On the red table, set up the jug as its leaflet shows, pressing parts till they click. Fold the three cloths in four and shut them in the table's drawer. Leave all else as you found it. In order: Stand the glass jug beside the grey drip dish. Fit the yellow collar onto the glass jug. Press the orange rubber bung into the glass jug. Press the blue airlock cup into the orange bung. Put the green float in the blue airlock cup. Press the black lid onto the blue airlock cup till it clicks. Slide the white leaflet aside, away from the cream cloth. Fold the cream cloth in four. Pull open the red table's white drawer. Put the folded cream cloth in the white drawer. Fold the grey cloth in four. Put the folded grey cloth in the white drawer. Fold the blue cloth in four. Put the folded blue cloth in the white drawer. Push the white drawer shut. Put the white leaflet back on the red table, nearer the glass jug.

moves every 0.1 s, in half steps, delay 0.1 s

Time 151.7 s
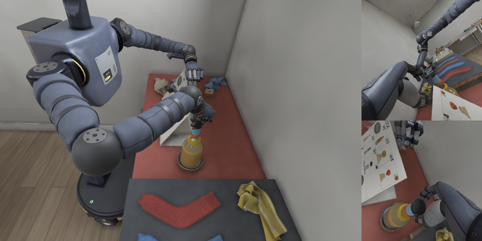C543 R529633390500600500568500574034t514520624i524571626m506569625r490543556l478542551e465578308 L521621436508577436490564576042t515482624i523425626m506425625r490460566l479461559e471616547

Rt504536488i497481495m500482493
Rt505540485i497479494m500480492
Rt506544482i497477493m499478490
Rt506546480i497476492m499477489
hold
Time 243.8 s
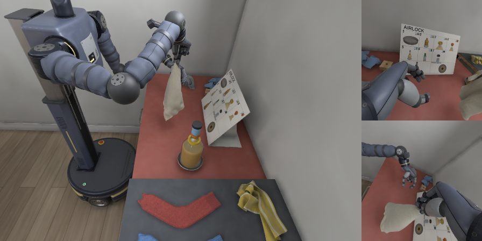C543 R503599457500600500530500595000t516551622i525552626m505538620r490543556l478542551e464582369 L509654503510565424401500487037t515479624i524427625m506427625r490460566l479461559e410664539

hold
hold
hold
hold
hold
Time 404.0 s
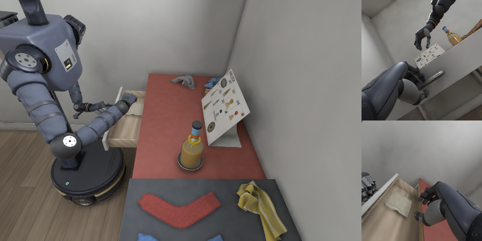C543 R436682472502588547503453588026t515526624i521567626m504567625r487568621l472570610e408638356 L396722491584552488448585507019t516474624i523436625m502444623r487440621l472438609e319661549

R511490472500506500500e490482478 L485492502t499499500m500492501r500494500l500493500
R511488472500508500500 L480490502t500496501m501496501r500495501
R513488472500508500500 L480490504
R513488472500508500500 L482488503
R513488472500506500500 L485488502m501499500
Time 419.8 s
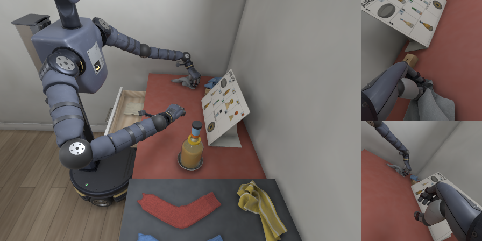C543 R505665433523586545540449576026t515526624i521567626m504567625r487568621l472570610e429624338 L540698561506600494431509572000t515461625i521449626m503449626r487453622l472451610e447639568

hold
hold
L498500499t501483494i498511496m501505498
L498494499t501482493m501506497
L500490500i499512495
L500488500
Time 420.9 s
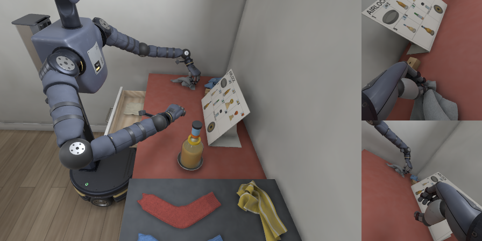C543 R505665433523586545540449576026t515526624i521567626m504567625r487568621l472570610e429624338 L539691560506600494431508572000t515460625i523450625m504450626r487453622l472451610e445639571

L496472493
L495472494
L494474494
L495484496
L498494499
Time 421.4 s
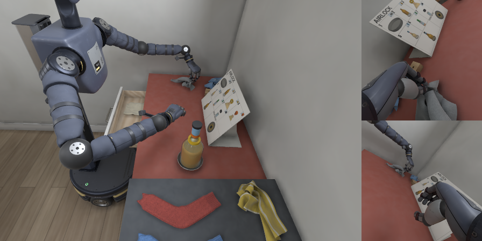C543 R505665433523586545540449576026t515526624i521567626m504567625r487568621l472570610e429624338 L538684558506600494431509572000t515460625i522450626m504450626r487453622l472451610e442638574

hold
hold
hold
R500492500e500492500 L500492500e501486504
R500478500e500478500 L500478500e501472504
R500464500e500464500 L500464500e502462501
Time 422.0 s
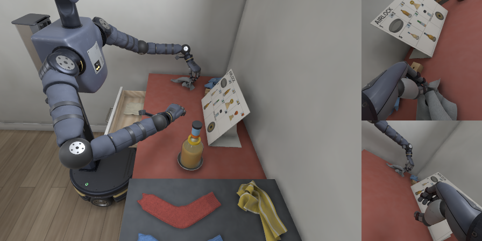C543 R505663433523586545540449576026t515526624i521567626m504567625r487568621l472570610e429623338 L538682558506600494431508572000t515460625i522450626m504450626r487453622l472451610e442636574

R498454499e500456500 L499454498e500456500
R498444499e501450498 L498444499e499452502
R500446500e501452498 L500446500e501452502
R500452500e501454498 L500452500e502456501
R500458500e500458500 L500458500e500458500
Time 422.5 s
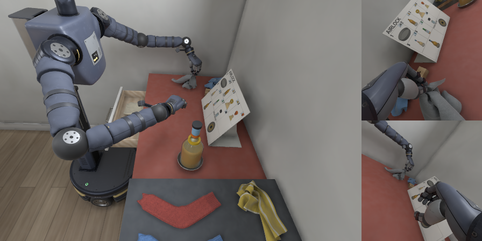C543 R505650433523586545540450576026t515526624i521567626m504567625r487568621l472570610e429611338 L538669558506600494431508572000t515460625i522450626m504450626r487453622l472451610e442625575

R500458500e500458500 L500458500e500458500
R500460500e500460500 L500458500e502458499
R500460500e500460500 L500458500e501458498
R500460500e500458500 L500460500e501458498
R500464500e499460502 L500466500e501458498
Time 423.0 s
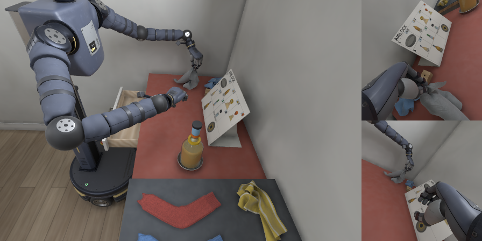C543 R505639433523586545540449576026t515526624i521567626m504567625r487568621l472570610e429600338 L538658558506600494431508572000t515460625i522450626m504450626r487453622l472451610e442613575

R500476500e499472502 L500478500e501468498
R498492501
hold
hold
hold
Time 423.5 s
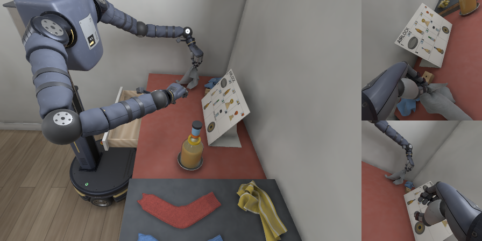C543 R505635433523586545540450576026t515526624i521567626m504567625r487568621l472570610e429594338 L538654558506600494431508572000t515460625i522450626m504450626r487453622l472451610e442607574

hold
hold
hold
hold
hold
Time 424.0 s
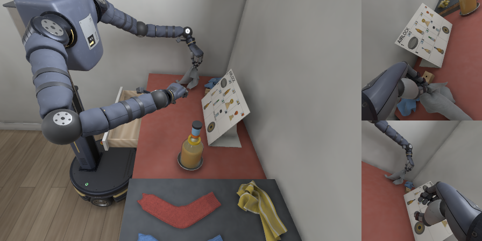C543 R505635433523586545540449576026t515526624i521567626m504567625r487568621l472570610e429594338 L538654558506600494431509572000t515460625i522450626m504450626r487453622l472451610e442607575

hold
hold
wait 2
R499502502503504503500 L497496491
R497504503506508506500 L494494484498498499500
R494506505510512509500 L491492481499496498500
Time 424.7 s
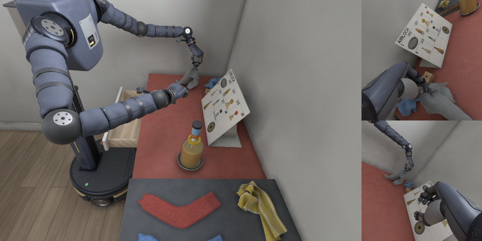C543 R505635433523586545541449576026t515526624i521567626m504567625r487568621l472570610e429594338 L538654557506600494431509572000t515460625i522450626m504450626r487453622l472451610e442607575

R494504505510514509500 L492492479499496498500
R494506505512514510500 L492492479497496497500
R496506507512514510500 L494492479
R495508509511514512500 L492490477496496499500
R494506506511514512500 L491492474497496497500
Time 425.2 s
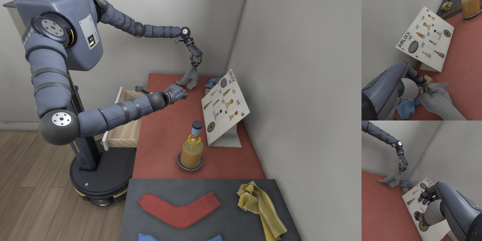C543 R504636434521583551555447564026t515526624i521567626m504567625r487568621l472570610e428594338 L536652552508599492428511569000t515460625i522450626m504450626r487453622l472451610e438609577

R494508506512514510500 L493492475499496498500
R493506508512514510500e524456497 L492490477499496498500
R493506508511514512500e538436499 L492490477497496497500
R494506505513516512500e533444502 L491490474497496497500
R494512505513518512500 L490490472497496497500
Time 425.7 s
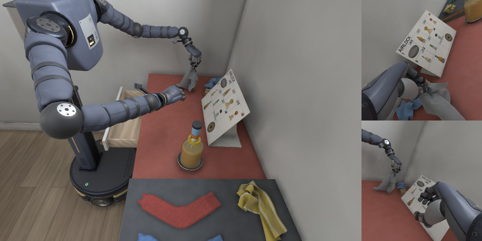C543 R502638437520580557568447550026t515526624i521567626m504567625r487568621l472570610e433585337 L534649545511599490426515566000t515460625i522450626m504450626r487453622l472451610e434610578

R492512506512518514500 L490490470497496497500
R491512508514518515500 L491488468497496497500
R491510508514518515500 L490488465497496497500
R491510508514518515500 L489488467497496497500
R493510510515520513500 L491488468497496497500
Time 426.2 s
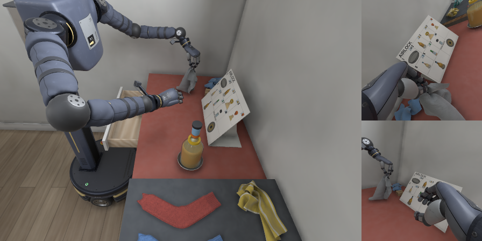C543 R500641439520574564582451530026t515526624i521567626m504567625r487568621l472570610e437581339 L531646536515598488424519562000t515460625i522450626m504450626r487453622l472451610e432611579

R491510510515520513500 L490486465497496497500
R491510508514518515500 L490486464499496498500
R491510508514518515500 L490486464499496498500
R493510510514518515500 L490486464497496497500
R493510510514518515500 L490486465497496497500
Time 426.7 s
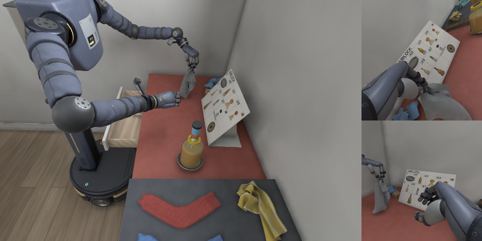C543 R498643442523568570591460509026t515526624i521567626m504567625r487568621l472570610e438584340 L529643527518598487422522559000t515460625i522450626m504450626r487453622l472451610e430613578

R491510510515520513500 L490486465
R491510510515520513500 L490484465499498498500
R491508508515518513500 L491482466499496498500
R493508508513516512500 L491484468499496498500
R493508508513516512500 L491482468499498498500
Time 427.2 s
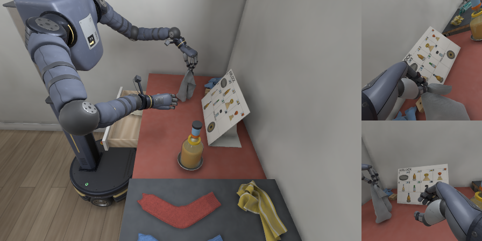C543 R496646444527561575595473487026t515526624i521567626m504567625r487568621l472570610e440590343 L526638518521597486421525556000t515460625i522450626m504450626r487453622l472451610e430615577

R491510510513516512500 L492480470499498498500
R491508508513516512500 L492478470497498497500
R493508508511516512500 L492478472
R494508506511516512500 L493476475
R493508508512514510500 L494476477499500498500
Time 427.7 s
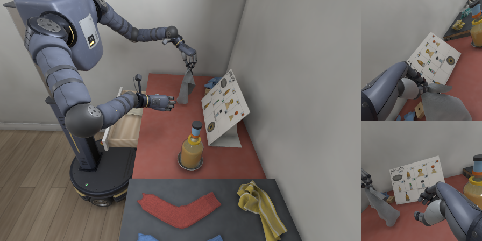C543 R495648447532555577594486470026t515526624i521567626m504567625r487568621l472570610e441595346 L524633509523596484420528554000t515460625i522450626m504450626r487453622l472451610e432617574

R494506506510512509500 L494476477499498498500
R494506506510512509500 L494474479499498498500
R494504506510512509500 L495472482
R494504505506508506500 L494472486499500498500
L496472486
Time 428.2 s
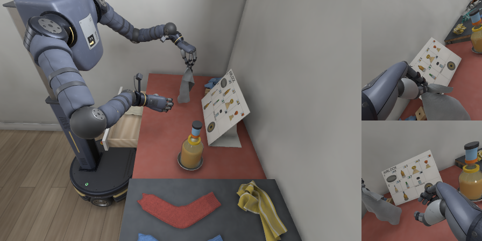C543 R493649448537551578591498458026t515526624i521567626m504567625r487568621l472570610e441599348 L523626504525595484420530553000t515460625i522450626m504450626r487453622l472451610e435617572

L497474489499498498500
L495472488
L495474488498500499500
L497474491499500498500
L496474493499500498500
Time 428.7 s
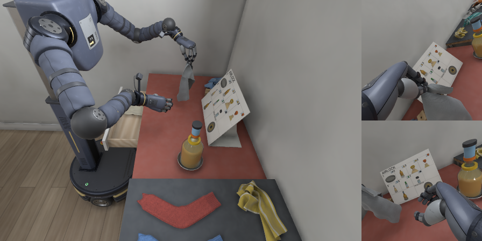C543 R493650449537550578590500457026t515526624i521567626m504567625r487568621l472570610e441600349 L522619500527595483421532552000t515460625i522450626m504450626r487453622l472451610e437616571

L496476493
L498478493498500499500
L498478493
L499482496499498498500
L499492498
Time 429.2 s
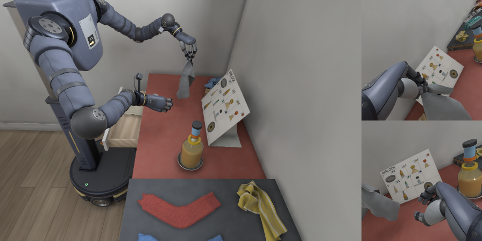C543 R493650449537550578590500457026t515526624i521567626m504567625r487568621l472570610e441600349 L521613498528594482421533551000t515460625i522450626m504450626r487453622l472451610e440614570

L498500499500500500500
hold
hold
hold
hold
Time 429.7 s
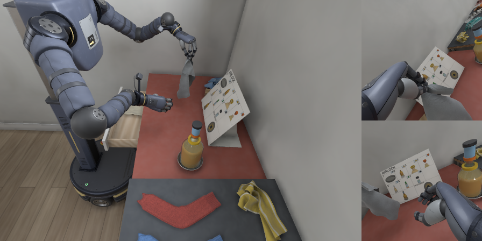C543 R493650449537550578590500457026t515526624i521567626m504567625r487568621l472570610e441600349 L521612498529594482421534551000t515460625i522450626m504450626r487453622l472451610e440614570

R500500500
hold
hold
hold
hold
R503494505t500501500r500499500
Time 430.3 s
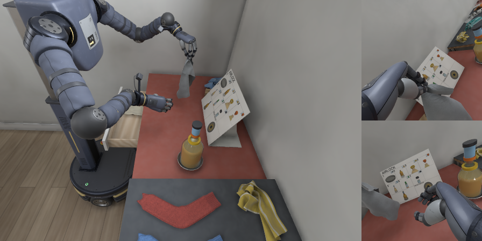C543 R493650449537550578590500457026t515526624i521567626m504567625r487568621l472570610e441600349 L521612498529594482421534551000t515460625i522450626m504450626r487453622l472451610e440614570

R507488511502498499500
R509486513
R508486515502498499500
R510484516504498499500
R510484516504498499500
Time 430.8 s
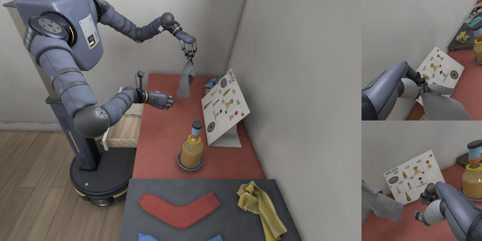C543 R495646452537548580591500458025t515527624i521567626m504567625r487567621l472570610e443599350 L521612498529594482421534551000t515460625i522450626m504450626r487453622l472451610e440614570

R509484517504498499500e516492509
R511482518502496499500
R513480519503496497500
R511480518505498497500
R511480520504498499500
